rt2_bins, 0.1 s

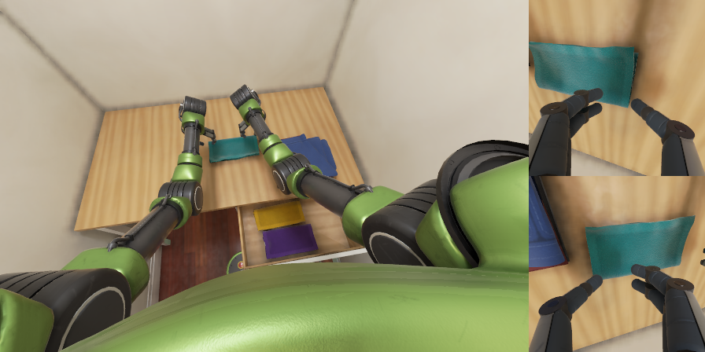R 686 -69 936, 11 24 -96, -1 97 24, 40, tips 0 -29 146, 12 28 147, -12 28 147. L 690 140 923, 10 -24 -97, 4 97 -24, 39, tips 0 29 146, 12 -27 147, -12 -28 147. Base. Head -12 64. Camera 97 -13 1677, 43 -9 -90, -21 -98 0

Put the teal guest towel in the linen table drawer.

0 128 128 123 128 128 128 175 128 128 128 128 128 128 128 128 128 128 128 123 128 128 128 176 128 128 128 128 128 128 128 128 128 128 128 128 128 128
